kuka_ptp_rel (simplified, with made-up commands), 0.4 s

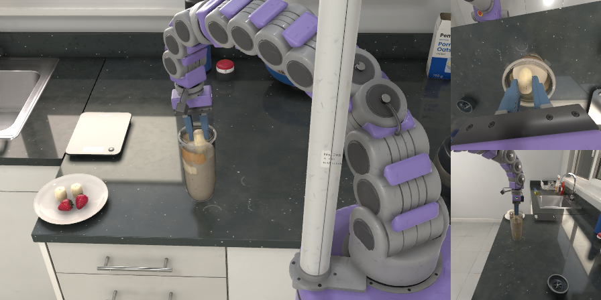R joints -34 19 -13 14 12 24 41, 428 450 208, -2 -11 -99, -17 98 -10, 27. Torso joints 273. Camera -732 170 1103, 77 14 -62, 16 -99 -3

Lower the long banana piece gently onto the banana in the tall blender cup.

PTP_REL {A1 0.21, A2 0.75, A3 -0.29, A4 0.21, A5 -0.28, A6 -1.03, A7 0.35}
GRIP(25.5)
